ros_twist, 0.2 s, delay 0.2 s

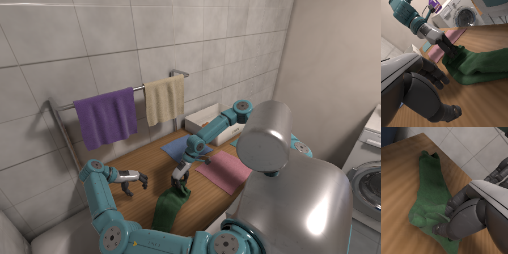R 483 18 55, -1 0 -100, 19 98 -1, 4, tips 14 33 125, 21 51 126, 4 52 126. L 588 183 97, -7 -19 -98, 31 93 -20, 46, tips 15 -16 124, 21 -77 125, 4 -77 125. Base. Camera 30 456 762, 57 -64 -51, -75 -66 -1

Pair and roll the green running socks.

right_twist: {linear: {x: -0.016, y: -0.083, z: 0.006}, angular: {x: -0.35, y: 0.08, z: -0.05}}
right_gripper: {position: 0.000}
right_thumb: {thumb_x: 0.000, thumb_y: 0.000, thumb_z: 0.000}
right_index: {index_x: 0.000, index_y: 0.000, index_z: 0.000}
right_middle: {middle_x: 0.000, middle_y: 0.000, middle_z: 0.000}
left_twist: {linear: {x: 0.000, y: 0.000, z: 0.000}, angular: {x: 0.00, y: 0.00, z: 0.00}}
left_gripper: {position: 0.047}
left_thumb: {thumb_x: 0.000, thumb_y: 0.000, thumb_z: 0.000}
left_index: {index_x: 0.000, index_y: 0.000, index_z: 0.000}
left_middle: {middle_x: 0.000, middle_y: 0.000, middle_z: 0.000}
cmd_vel: {linear: {x: 0.000, y: 0.000}, angular: {z: 0.00}}
